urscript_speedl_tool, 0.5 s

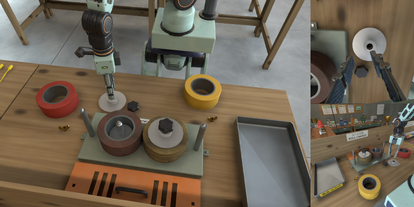R -164 624 576, -1 100 -1, -15 1 99, 44. Base. Camera 729, 1 77 63, 100 -1 0

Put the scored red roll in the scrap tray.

speedl(in_tool([-0.065, -0.181, -0.116, 0.00, 0.00, 0.50]), a=5)
rq_move(175)
set_base([0.000, 0.000, 0.000])
